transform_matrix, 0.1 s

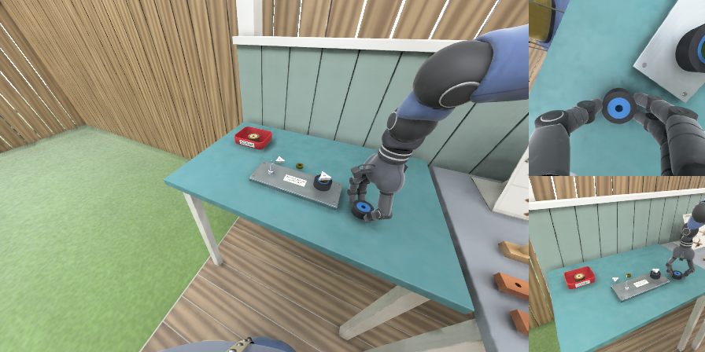R 526 -208 41, 0 0 -100, 97 26 0, 49, tips 0 -34 177, 15 36 179, -15 37 179. Camera 138 12 454, 74 16 -65, 20 -98 0
matrix: -0.260 0.966 -0.003 0.526 0.966 0.260 -0.004 -0.208 -0.003 -0.004 -1.000 0.041; gripper: 0.049; thumb: 0.000 -0.034 0.177; index: 0.015 0.036 0.179; middle: -0.015 0.037 0.179

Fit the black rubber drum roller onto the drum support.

matrix: -0.261 0.965 -0.003 0.528 0.965 0.261 -0.005 -0.206 -0.004 -0.004 -1.000 0.078; gripper: 0.034; thumb: 0.000 -0.018 0.172; index: 0.015 0.024 0.177; middle: -0.015 0.025 0.177
